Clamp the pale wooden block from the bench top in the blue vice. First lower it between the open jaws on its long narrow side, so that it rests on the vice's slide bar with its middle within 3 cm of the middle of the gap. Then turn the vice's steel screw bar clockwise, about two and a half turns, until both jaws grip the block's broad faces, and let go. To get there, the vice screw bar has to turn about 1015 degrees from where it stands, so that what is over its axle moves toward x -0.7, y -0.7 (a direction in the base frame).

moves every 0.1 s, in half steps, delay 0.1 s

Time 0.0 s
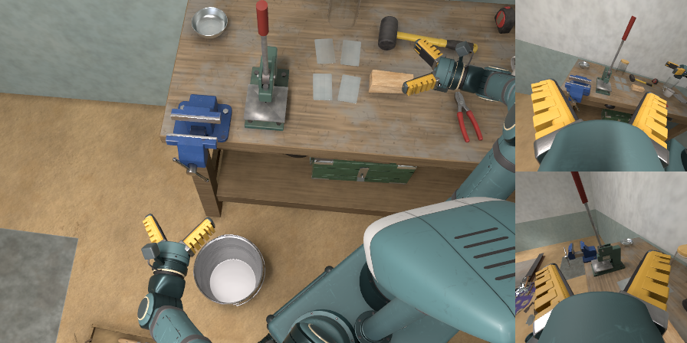C566 R586755432406507535534497594087e616693355 L454749335513507599598486488087e493689245

hold
R502506504500500497500
R507518511499498494500
R514540524499496492500
R523562539498494486500
R528578551497494482500
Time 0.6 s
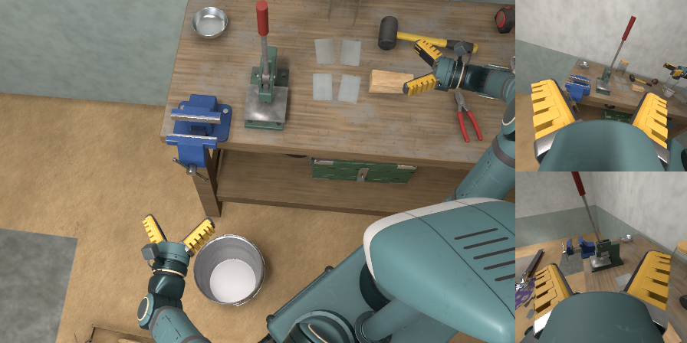C566 R588762436406513532532495595087e618697362 L453749335513507599598486488087e493689245

R531584553496494479500
R533590555496494476500
R535590556496494476500
R536588554496494476500
R536586554496492476500
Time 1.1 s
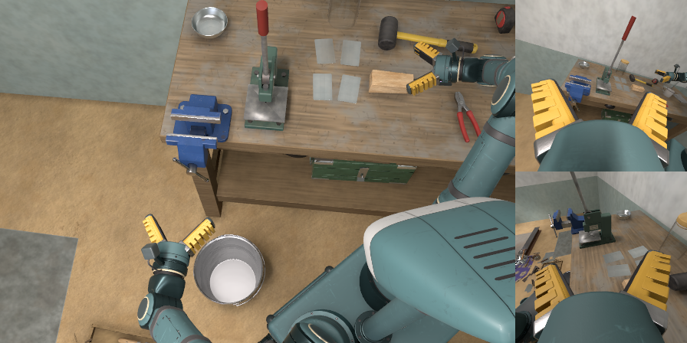C566 R597785451409533525524493597087e621711380 L453749335513507599598486488087e493689245

R536584554498492478500
R537586553498494478500
R539588554496494476500
R540588555496494476500
R539582554496494479500
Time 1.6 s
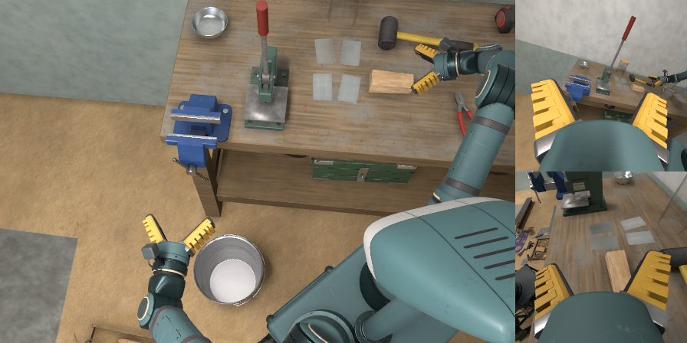C566 R606805463415549518517492598087e622725393 L454749335513507599598487488087e493689245

R538580551496494479500
R531564541498496483500
R522542528500498487500
R512520514
R503508505500500497500
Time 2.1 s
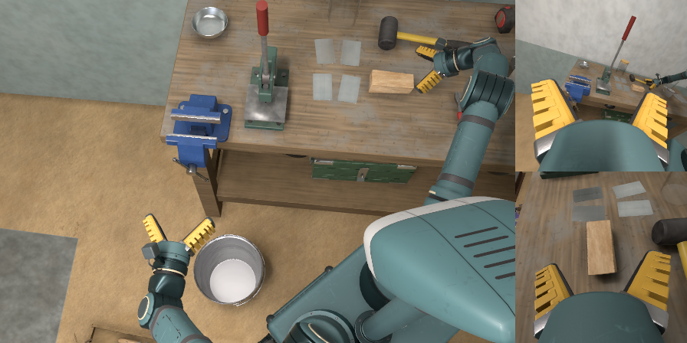C566 R613821474422561513511492599087e622744403 L454749335513507599598487488087e493689245

hold
hold
hold
R497508500
R496522499500502500500
R490544500500504500500
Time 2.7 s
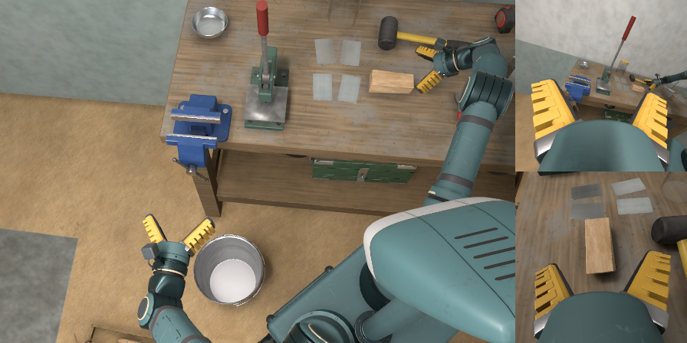C566 R613822474423562513511492599087e622746403 L453749335513507599598486488087e493689245

R488558498500506500500
R487558500
R490548500
R494530501
R497518500
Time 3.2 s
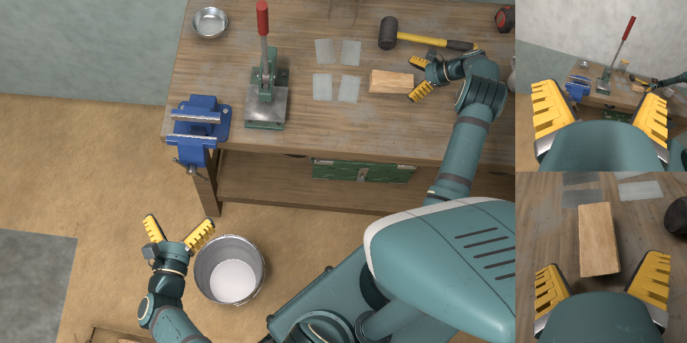C566 R611836474423562516514492599087e622753406 L453749335513507599598486488087e493689245

hold
R500502500500502500500
R500500500500502500460
R500500500500500500460
R500500500500500500460
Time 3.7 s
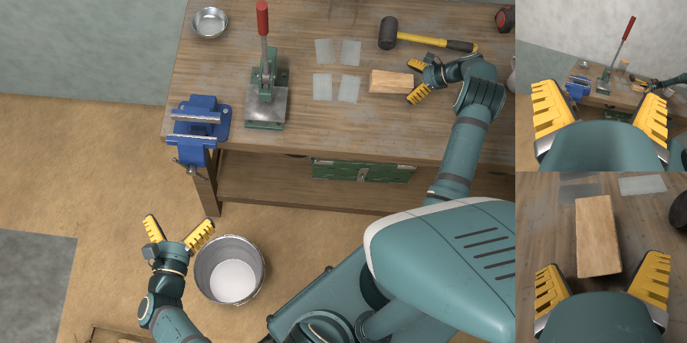C566 R610837474423562516515492599087e622754406 L453749335513507599598487488087e493689245

hold
hold
R500498500500500500460
R499500502500500500460
R499502502500500500490
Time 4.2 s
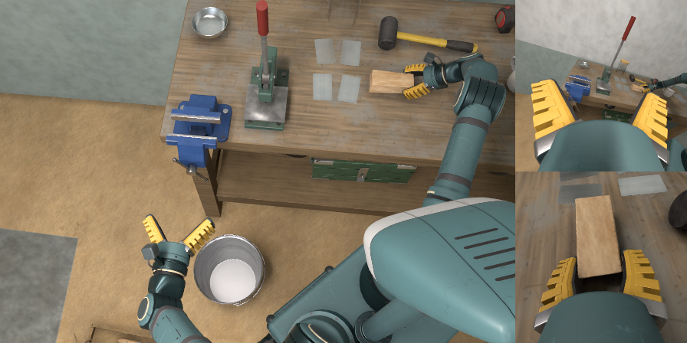C566 R610837474423562516515492599054e622753406 L453749335513507599598487488087e493689245

R499502502500500500490
R499502502500500500490
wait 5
R500492500 L498510506
R496480499500500500500 L494522513
R484460495506500499500 L490540525499500502500
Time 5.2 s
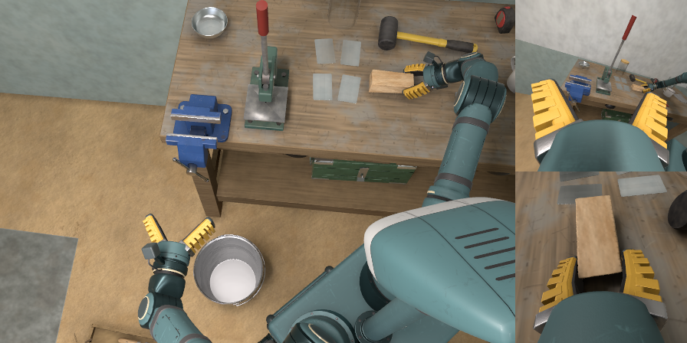C566 R610836474423562516515492599053e622753405 L453750336513507599598487488087e492689245

R472448490511500499500 L487552528500500503500
R478460492e508454481 L491540521
Re527486483
Re542506483
Re539508483
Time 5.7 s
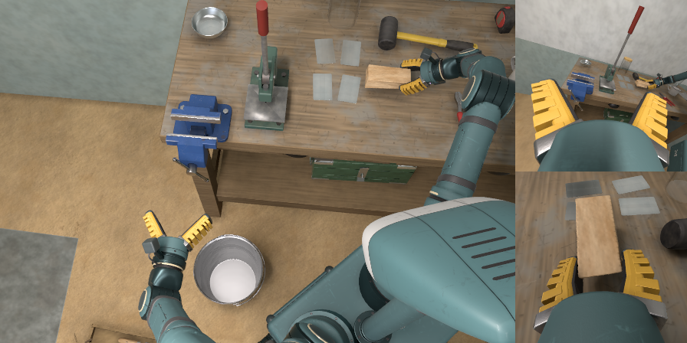C566 R606829473424562519515487598053e623743402 L451759340513507599599488488087e483690253

Re535508485
R498498499502498501500e535510485
Re537512483
Re537514483
Re534516484
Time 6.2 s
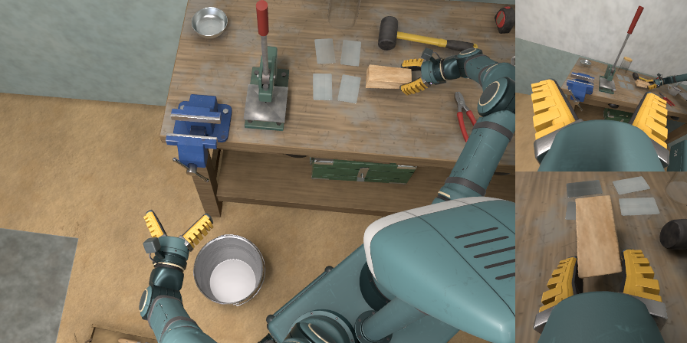C566 R607828473424562519514486598053e633746398 L451758340513507599599488488087e483690253

Re534518484
Re532518482
R483486492506502499500e529494477 L497516507499500502460
R452462477518500499500e520454465 L490544525500500503460
R426448461528500497500e517432457 L481568539500500503460
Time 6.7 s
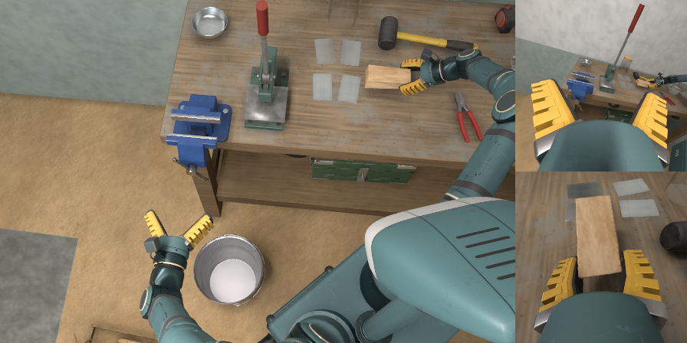C566 R603825471424561523514481597053e642745391 L451762342513507599599489488087e479691257

R417452446531498497500e519436451 L479576542
R419462438531498497500e526454449 L483574540500500503460
R420466433531498497500e534472448 L486572540500498503460
R417466431531500497500e546498449 L483574543499498504460
R416468432531500497500e559530452 L482574542500500503460
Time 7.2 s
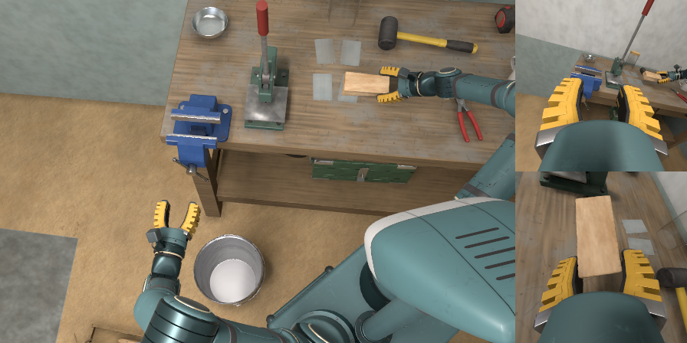C566 R581815455426555539513454588053e649735378 L446782353512507599599491488046e462702275

R417470434532498498500 L485572542500500503460
R419466432532498498500 L485572542500498503475
R419466435532498498500 L483572540497498503500
R417464434532498498500 L480576541497500503500
R417466434531500497500 L482574542500500503500
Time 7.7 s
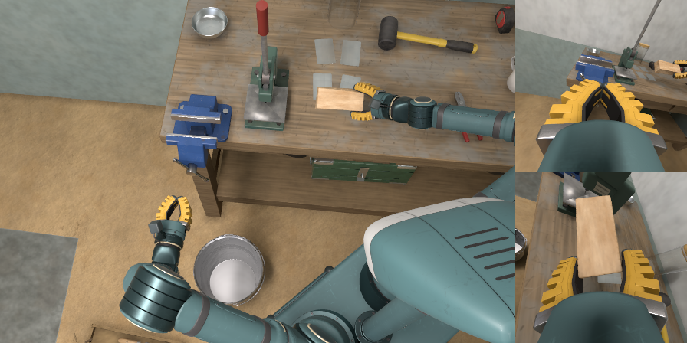C566 R562808439427546552510433573053e662751371 L442799363512508599599494488000e451714288

R417466434531500497500 L483574543500498503500
R416468438532500498500 L483572540500498503500
R414470441532500498500 L483574540
R407478453532500498500 L482574542500500503500
R399486473532498495500 L483576543499500504500
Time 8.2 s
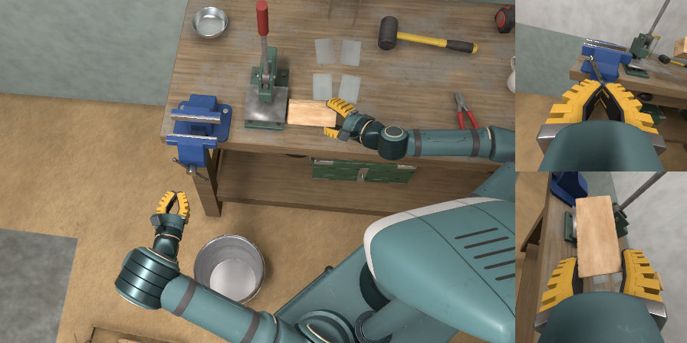C566 R540799423429532563508415552053e660774379 L437818374512508599599496488000e443732300

R394496489532498495500 L482574542e491570544
R392500498531500497500 L483572540499498504500
R392500500531500497500 L483570540
R388500502531500497500 L484568539
R388502502531500497500e377536550 L486554530499500502500
